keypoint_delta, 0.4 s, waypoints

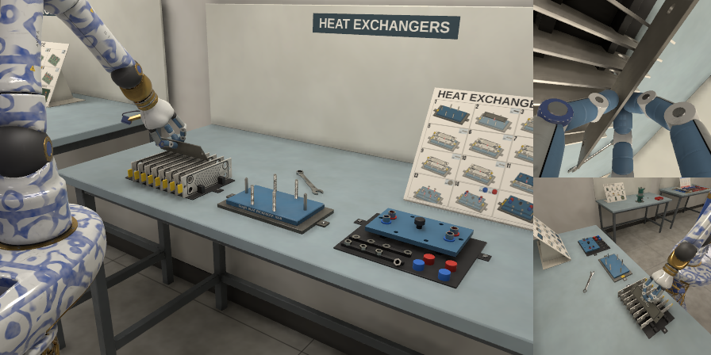R -254 385 1318, 34 82 47, 49 -58 65, 4, tips 0 -12 146, 7 5 146, -8 5 146. Base. Camera 496, 0 35 94, 100 1 0

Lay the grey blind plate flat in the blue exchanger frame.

R500500500491510488509490511t500491500i509504500m492504500
